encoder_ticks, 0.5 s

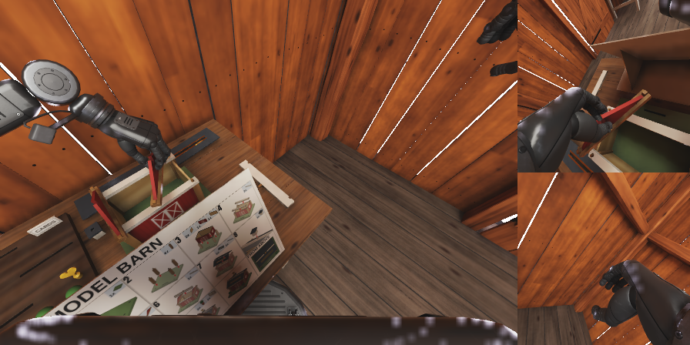R joints 79 93 -38 122 -94 61 -155, 409 -370 1291, 49 9 -86, 85 15 50, 40, tips 15 20 124, 21 74 125, 4 74 125, -12 75 122, -27 77 109. L joints 87 70 -82 106 116 -74 -51, 388 269 1038, -3 7 -100, -8 99 7, 2, tips 17 -41 124, 22 -59 124, 3 -56 121, -10 -40 66, -22 -39 60. Torso joints 340. Base. Head 0 52. Camera 71 0 1423, 60 0 -80, 0 -100 0
2945,3102,1614,3431,984,2743,287,40,15,20,124,21,74,125,4,74,125,-12,75,122,-27,77,109,3041,2839,1112,3252,3373,1201,1463,2,17,-41,124,22,-59,124,3,-56,121,-10,-40,66,-22,-39,60,340,0,0,2048,2050,2642

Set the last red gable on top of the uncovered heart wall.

2944,3103,1614,3431,984,2742,287,40,15,20,124,21,73,125,4,75,125,-12,75,122,-27,77,109,3051,2792,1044,3243,3181,1373,1846,0,19,-57,118,21,-52,121,4,-50,119,-10,-40,65,-21,-39,59,340,0,0,2048,2050,2642
